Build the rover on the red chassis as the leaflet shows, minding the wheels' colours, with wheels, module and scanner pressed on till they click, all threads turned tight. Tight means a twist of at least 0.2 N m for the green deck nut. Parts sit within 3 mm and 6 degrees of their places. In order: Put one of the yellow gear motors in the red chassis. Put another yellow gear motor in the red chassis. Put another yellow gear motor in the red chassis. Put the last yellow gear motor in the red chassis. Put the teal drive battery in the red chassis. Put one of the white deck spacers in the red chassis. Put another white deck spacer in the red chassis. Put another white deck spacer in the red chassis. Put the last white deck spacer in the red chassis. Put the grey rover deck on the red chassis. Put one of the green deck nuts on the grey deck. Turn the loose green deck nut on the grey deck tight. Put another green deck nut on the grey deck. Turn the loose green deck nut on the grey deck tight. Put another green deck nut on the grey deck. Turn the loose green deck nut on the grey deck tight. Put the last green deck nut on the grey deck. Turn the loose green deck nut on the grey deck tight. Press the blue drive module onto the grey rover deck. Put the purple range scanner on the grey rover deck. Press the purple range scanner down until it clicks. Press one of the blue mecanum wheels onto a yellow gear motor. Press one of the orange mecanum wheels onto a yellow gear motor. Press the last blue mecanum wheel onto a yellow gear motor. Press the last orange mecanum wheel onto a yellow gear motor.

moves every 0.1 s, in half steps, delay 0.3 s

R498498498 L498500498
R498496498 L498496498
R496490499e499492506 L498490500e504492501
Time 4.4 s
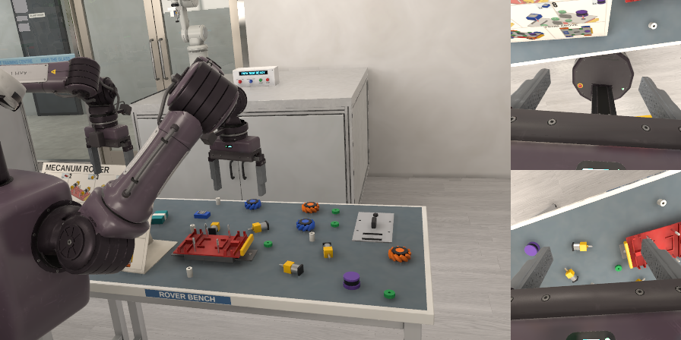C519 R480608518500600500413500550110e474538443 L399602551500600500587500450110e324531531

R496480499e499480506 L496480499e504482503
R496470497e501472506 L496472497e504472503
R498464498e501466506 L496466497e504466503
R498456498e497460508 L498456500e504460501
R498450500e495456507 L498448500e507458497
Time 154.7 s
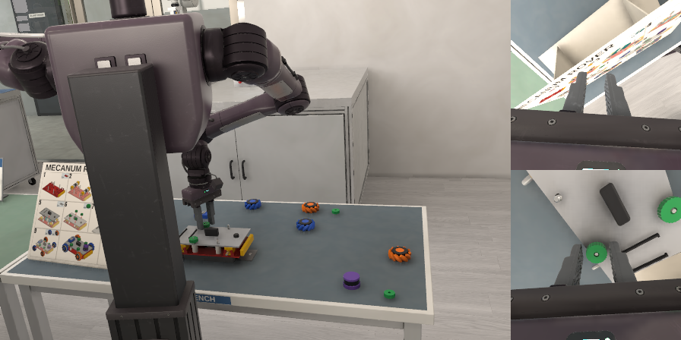C519 R449658584500600500437500422033e517563575 L371594598500600500548500413022e314510555

R502498498500396500500
R500498498500398500500e485468518
R500498498500398500500
R502500498500398500500
R503500496500398500500
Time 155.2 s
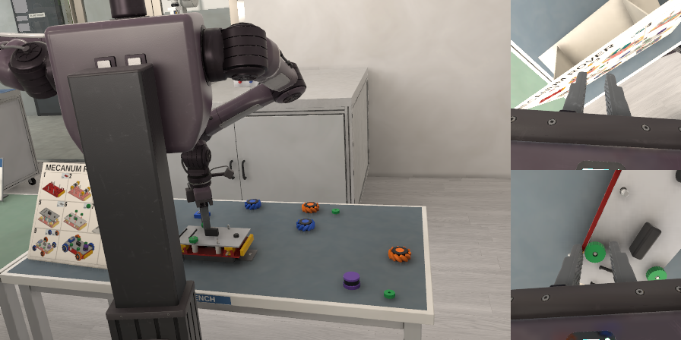C519 R449658584500600500532500405033e515556580 L371594598500600500548500413022e314510555

R502498498500398502500e479462517
R500498498500396502500
R502498498500398500500
R502498498500398500500
R500498498500398500500e487484506
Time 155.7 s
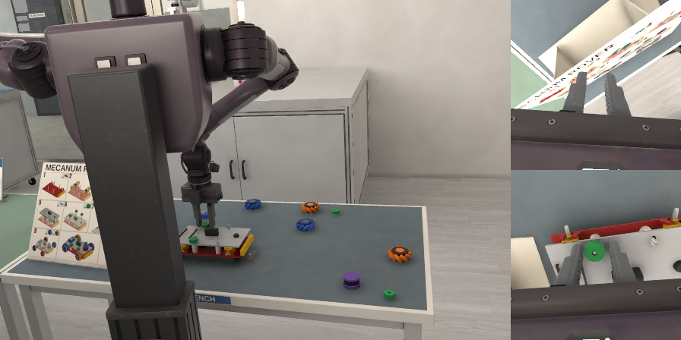C519 R449658584500600500597500475033e510546585 L371595598500600500549500413022e314510555

R500500498500398500500e496498501
R503500496500398500500e500502500
R502498498500396500500e498502500
R502498498500396500500e500500500
R500500498500398502500e500500500
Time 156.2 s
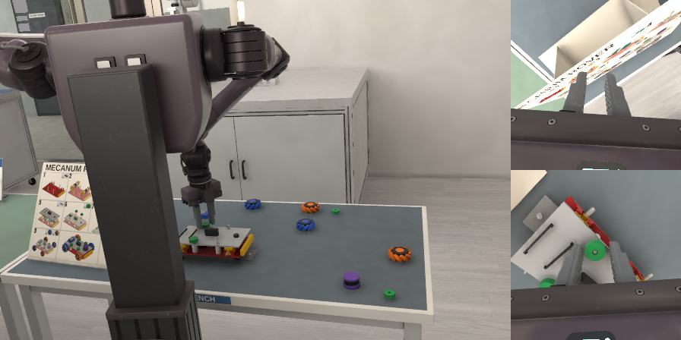C519 R449658584500600500574500567033e506540587 L371595598500600500549500413022e314510555

R500500498500398502500e500500500
R502498498500404500500e500500500
R503498496500440500500
hold
hold
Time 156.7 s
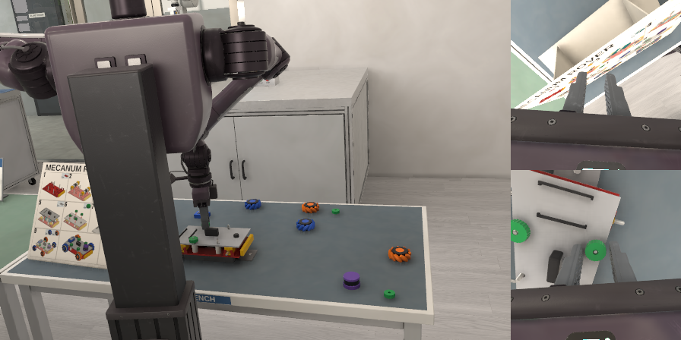C519 R449658584500600500485500599033e506540587 L371595598500600500548500413022e314510555

hold
R502500498500500500468
hold
hold
hold
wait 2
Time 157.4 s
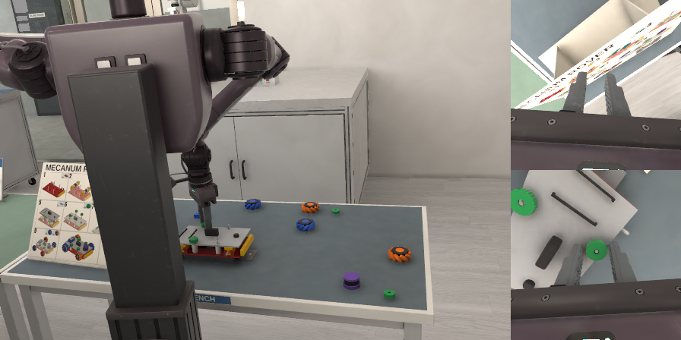C519 R449658584500600499459500591033e505540587 L371595598500600500548500413022e314510555

R503498496500524500500
R500500498500566500500
R500500498500594500500
R500502498500602500500
R500502498500604500500
